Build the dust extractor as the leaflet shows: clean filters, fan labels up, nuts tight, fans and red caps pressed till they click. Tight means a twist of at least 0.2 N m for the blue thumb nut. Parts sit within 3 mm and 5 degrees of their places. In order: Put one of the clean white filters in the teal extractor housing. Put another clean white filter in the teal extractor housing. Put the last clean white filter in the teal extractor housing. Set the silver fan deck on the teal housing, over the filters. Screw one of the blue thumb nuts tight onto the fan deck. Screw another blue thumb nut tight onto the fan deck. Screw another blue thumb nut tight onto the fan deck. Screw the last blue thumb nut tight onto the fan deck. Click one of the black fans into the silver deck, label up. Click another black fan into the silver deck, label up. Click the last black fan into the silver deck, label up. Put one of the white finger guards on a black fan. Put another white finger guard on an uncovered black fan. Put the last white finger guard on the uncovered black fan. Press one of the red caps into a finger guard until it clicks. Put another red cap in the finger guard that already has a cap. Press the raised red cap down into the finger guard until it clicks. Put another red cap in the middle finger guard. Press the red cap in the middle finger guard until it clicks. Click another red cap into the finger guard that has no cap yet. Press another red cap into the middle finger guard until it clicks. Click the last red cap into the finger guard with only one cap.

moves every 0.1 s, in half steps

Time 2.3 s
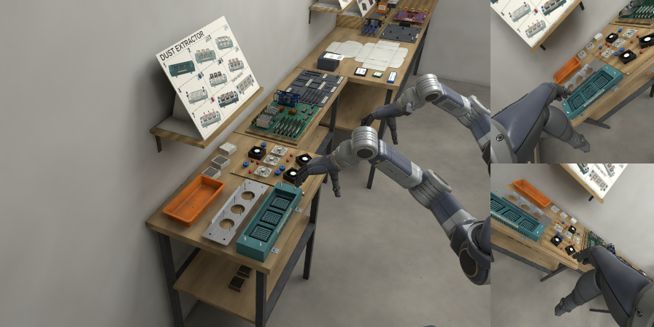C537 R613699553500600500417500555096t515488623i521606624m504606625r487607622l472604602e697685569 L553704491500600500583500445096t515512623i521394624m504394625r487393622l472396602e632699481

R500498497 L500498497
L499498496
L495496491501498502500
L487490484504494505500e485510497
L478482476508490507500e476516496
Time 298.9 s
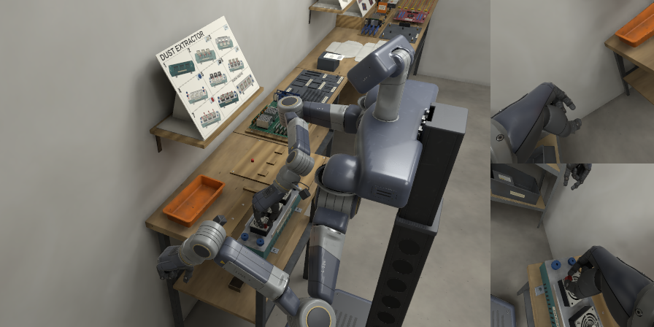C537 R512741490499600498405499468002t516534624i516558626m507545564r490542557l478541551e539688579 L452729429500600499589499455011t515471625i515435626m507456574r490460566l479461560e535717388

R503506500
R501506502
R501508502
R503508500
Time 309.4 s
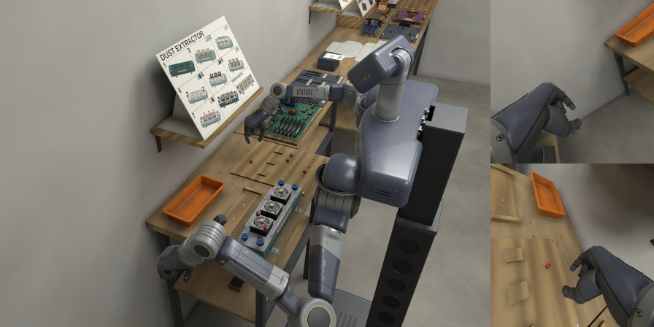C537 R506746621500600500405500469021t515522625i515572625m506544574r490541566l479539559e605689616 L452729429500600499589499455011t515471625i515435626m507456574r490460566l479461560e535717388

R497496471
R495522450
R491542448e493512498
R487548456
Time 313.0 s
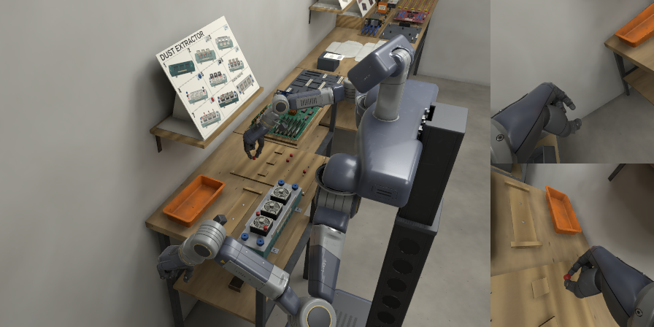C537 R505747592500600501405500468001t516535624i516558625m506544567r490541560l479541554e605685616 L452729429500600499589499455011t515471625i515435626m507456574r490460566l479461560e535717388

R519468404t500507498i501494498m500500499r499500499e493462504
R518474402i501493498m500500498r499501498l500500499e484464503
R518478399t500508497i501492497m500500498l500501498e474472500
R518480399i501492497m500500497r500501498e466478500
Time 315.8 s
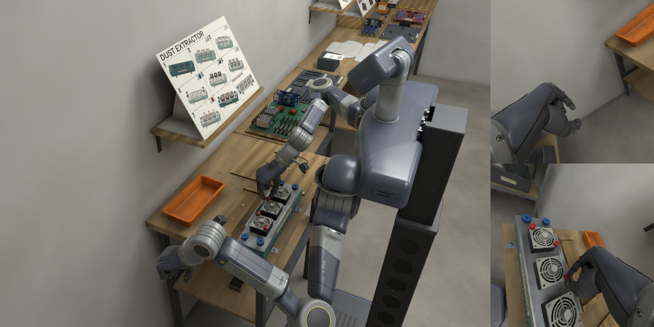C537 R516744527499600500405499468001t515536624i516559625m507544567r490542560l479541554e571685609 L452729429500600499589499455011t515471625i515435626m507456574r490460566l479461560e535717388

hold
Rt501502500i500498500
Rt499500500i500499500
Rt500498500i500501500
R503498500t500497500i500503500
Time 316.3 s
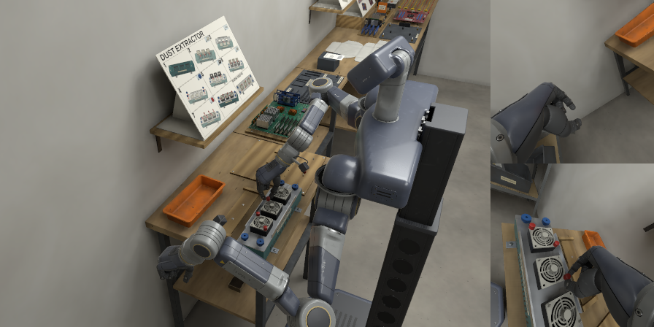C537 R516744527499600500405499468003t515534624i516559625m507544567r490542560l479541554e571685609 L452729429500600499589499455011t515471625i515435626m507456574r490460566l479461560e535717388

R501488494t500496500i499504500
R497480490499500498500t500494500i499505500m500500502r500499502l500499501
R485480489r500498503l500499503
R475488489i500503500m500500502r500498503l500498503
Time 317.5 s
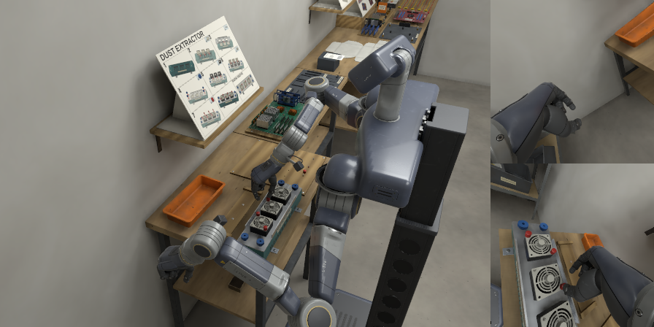C537 R512742525501600500405501468014t515526625i515566625m507544573r490540566l479539559e566682607 L452729429500600499589499455011t515471625i515435626m507456574r490460566l479461560e535717389

R500490500t502505499
R503492500t501505499
Rt500501500
Rt499498500
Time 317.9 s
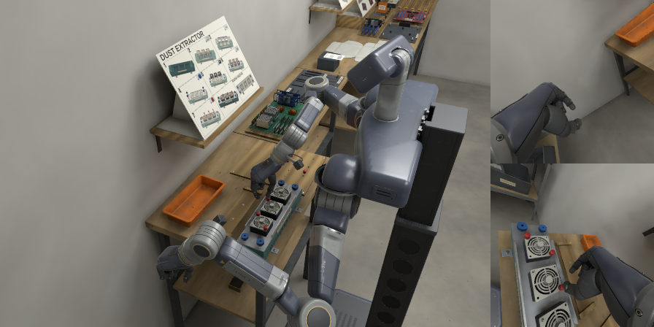C537 R512740525500600500405500468010t516530624i515566625m506544574r490540566l479539559e566682607 L452729429500600499589499455011t515471625i515435626m507456574r490460566l479461560e535717388

R503500500
Rt499498500
R504494505t499493500i500506500
R507484515
R515480534t500495500
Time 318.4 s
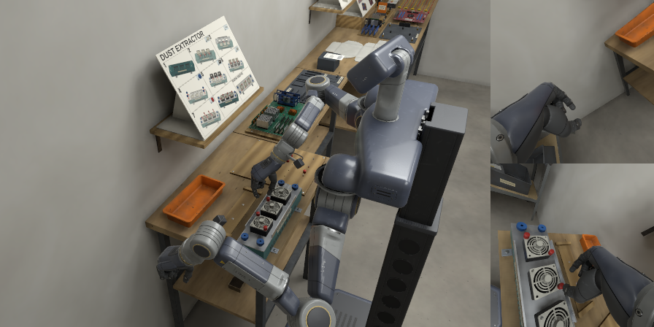C537 R512739526500600500405500469018t515524624i515570626m506544574r490540566l479539559e568681608 L452729429500600499589499455011t515471625i515435626m507456574r490460566l479461560e535717388

R523482556m500499500e566472533
R530492577
R535504590
R536514597e620488523
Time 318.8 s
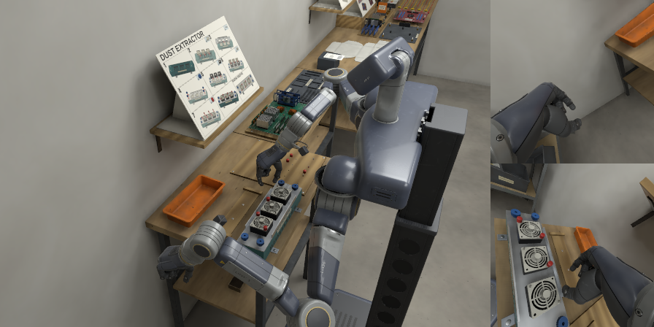C537 R518737542500600500405500468020t515522624i515572626m506543574r490540566l479539559e588677615 L452729429500600499589499454011t515471625i515435626m507456574r490460566l479461560e534718388

R537520599e618478511
R536524597
R536526594
R535524596
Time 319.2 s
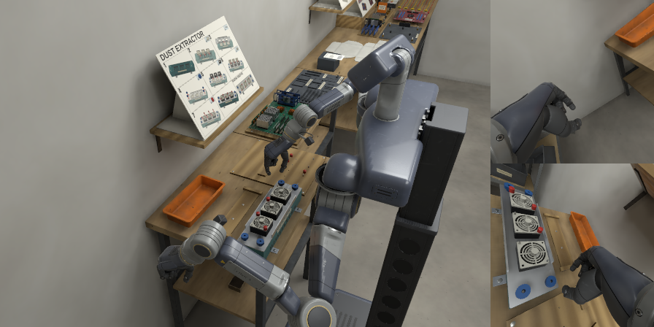C537 R526743563500600499405500469020t515522624i515572626m506543574r490540566l479539559e613674616 L452729429500600499589499455011t515471625i515435626m507456574r490460566l479461560e535717389

R536524597
R536524597e570498481
R535524596
R535522596
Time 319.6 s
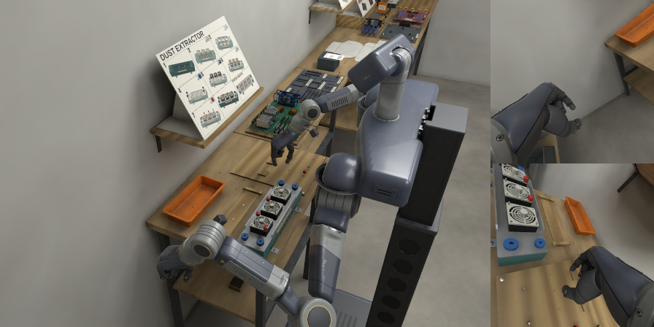C537 R533748585500600499405500469020t515522624i515572626m506543574r490540566l479539559e630674612 L452729429500600499589499455011t515471625i515435626m507456574r490460566l479461560e535717389

R538522596
R534522591
R531524581e523530487
R525526565e514522491
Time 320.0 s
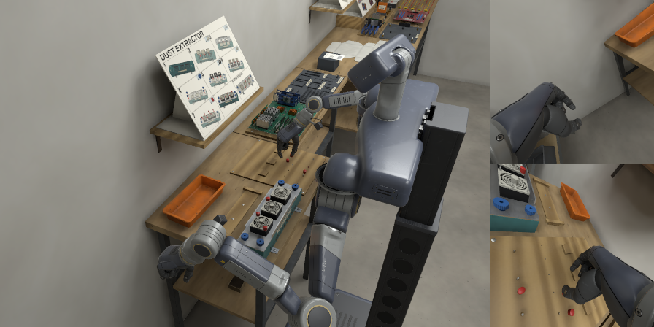C537 R540753605500600499405499469020t515522624i515572626m506543574r490540566l479539559e639683608 L452729429500600499589499455011t515471625i515435626m507456574r490460566l479461560e535717389

R519526544
R509518524
R505508509
hold
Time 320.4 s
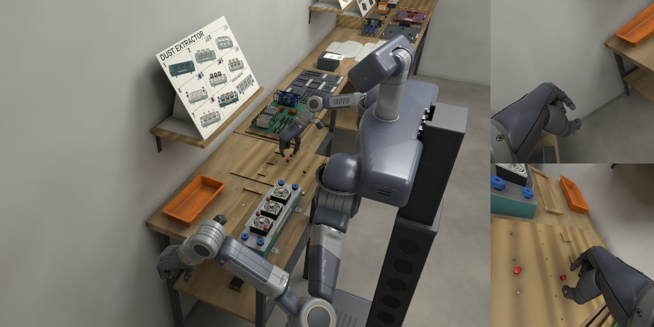C537 R543757611500600499405500468020t515522624i515572626m506543574r490540566l479539559e640687607 L452729429500600499589499455011t515471625i515435626m507456574r490460566l479461560e535717389

hold
hold
R496502495503502500500t500505500i500495500
R494506492
R495512494i500494500
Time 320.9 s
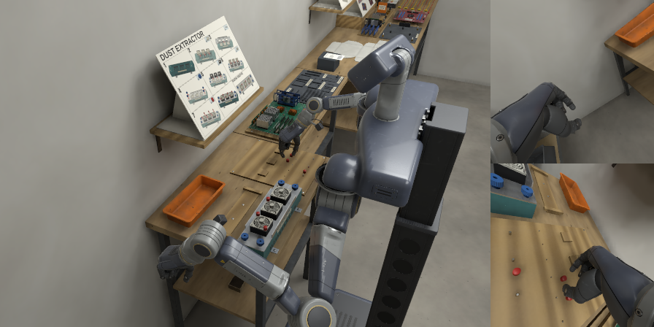C537 R542758611500600501405500469015t515525624i515568626m506543574r490540566l479539559e639686607 L452729429500600499589499455011t515471625i515435626m507456574r490460566l479461560e535717389

R499516498t500504500i500494500
R502518499i500494500
R503520500t500503500i500494500
R503516500t500504500i501494500
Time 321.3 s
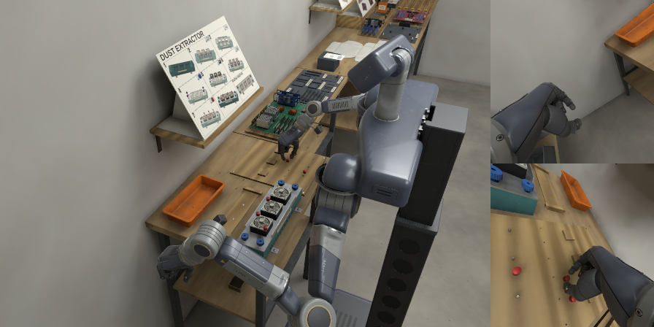C537 R542762610500600500405500469009t515529624i515562626m506543574r490540566l479539559e638689607 L452729429500600499589499455011t515471625i515435626m507456574r490460566l479461560e535717389

R502510499i501494500
Rt500504500i501494500
Rt500502500i501494500
Rt500503499i500495498r500500499
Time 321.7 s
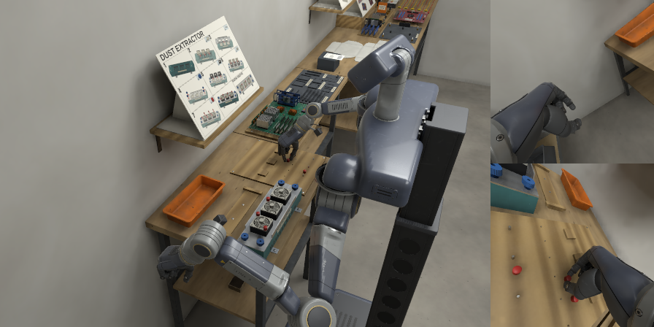C537 R541763610500600501405500469003t515532625i516557627m506543574r490540566l479539559e638690607 L452729429500600499589499455011t515471625i515435626m507456574r490460566l479461560e535717389

Rt500508497i501492496m500500497r500500497l500500498
Rt501509497i501492496
Rt501509498i501493498m500500497r500500497l501500497
Rt501506499i501495499m500500497r500500497
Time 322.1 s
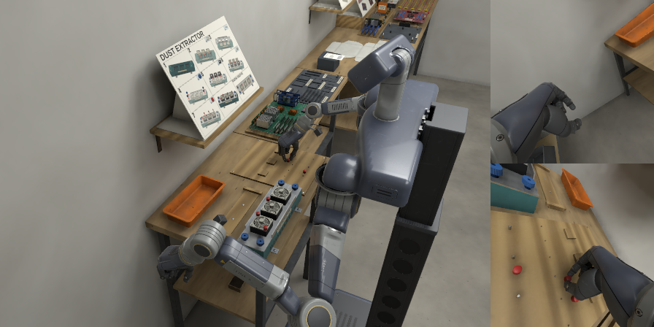C537 R542764610500600501405500469002t515532624i516555625m506543572r490540564l479539558e638690607 L452729429500600499589499455011t515471625i515435626m507456574r490460566l479461560e535717389

Rt501505499m500500497r500500497l500500498
Rm500500497r500501498l500501498
hold
R502496499
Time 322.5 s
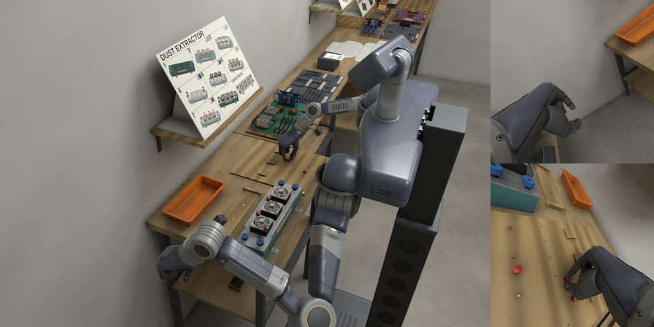C537 R542764610500600501405500469002t515532624i516556626m506543568r490541560l479540555e638690607 L452729429500600499589499455011t515471625i515435626m507456574r490460566l479461560e535717389

R502482499e498484504
R501468494
R493462467
R486460436
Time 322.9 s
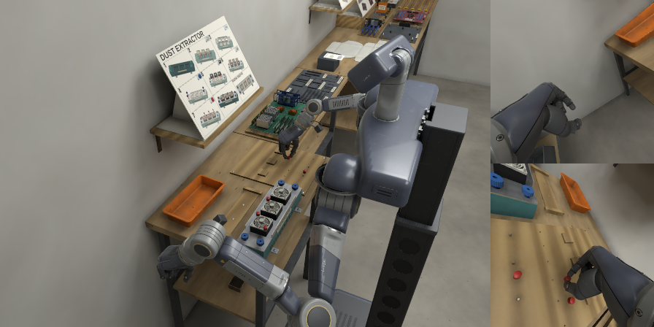C537 R541758607500600501405500469003t515532624i516556626m506543568r490541560l479540555e639686607 L452729429500600499589499455011t515471625i515435626m507456574r490460566l479461560e535717388

R480460416e480454514
R478460404e468444518
R477460400e456446519
R477460400e447452518
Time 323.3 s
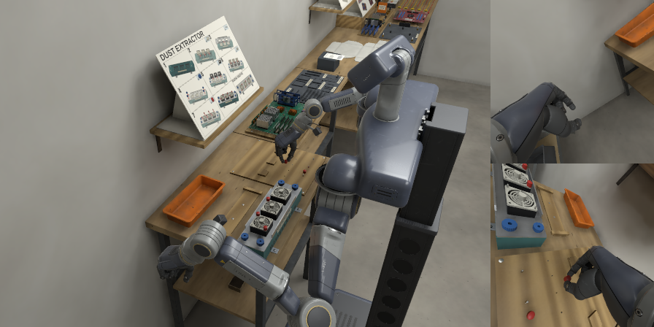C537 R536750590500600501405500469003t515532624i516556626m506543568r490541560l479540555e632674611 L452729429500600499589499455011t515471625i515435626m507456574r490460566l479461560e535717388

R477462400
R476462398
R476462398
R477468400500500500500t501507498m500501500
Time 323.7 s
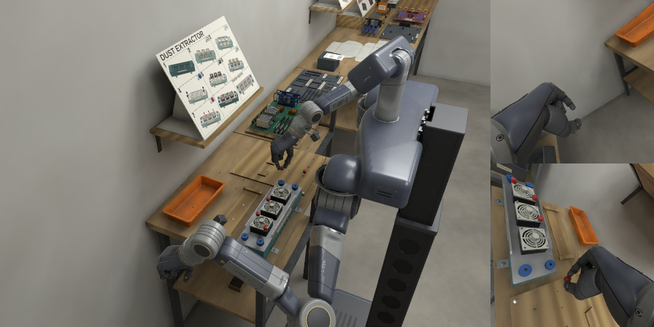C537 R530741565500600501405500469002t515532624i516556626m506543568r490541560l479540555e618668615 L452729429500600499589499455011t515471625i515435626m507456574r490460566l479461560e534717388

R478480404t501506499
R480492413
R486508439t501505499
R493520464498500501500e451526497
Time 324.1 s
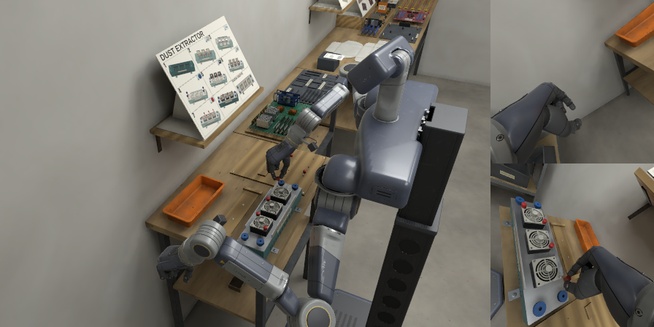C537 R526738548500600501405500468003t515532624i516556626m506544568r490541560l479540555e598674617 L452729429500600499589499455011t515471625i515435626m507456574r490460566l479461560e534717388

R499516483
hold
hold
hold
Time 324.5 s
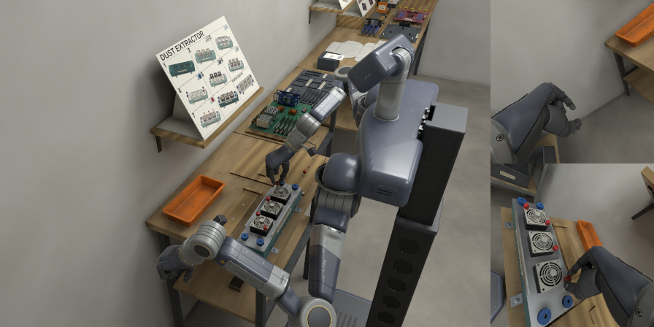C537 R525741545500600501405500469003t515532624i516556626m506544568r490541560l479540555e595676616 L452729429500600499589499455011t515471625i515435626m507456574r490460566l479461560e535717389

hold
R503500503
R505502506
R504504505
R503506500
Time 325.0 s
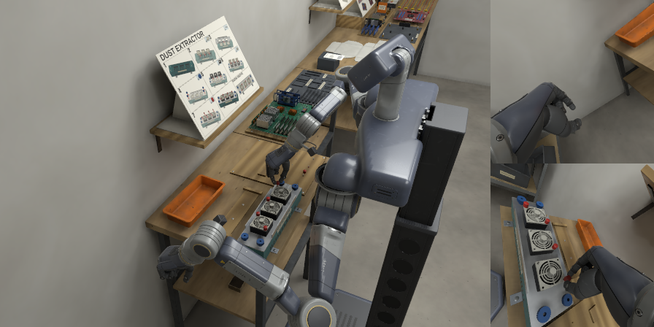C537 R525742546500600501405500469003t515532624i516556626m506544568r490541560l479540555e596676617 L452729429500600499589499455011t515471625i515435626m507456574r490460566l479461560e535717389

R502506499
R502506499
R503508500
R503508500
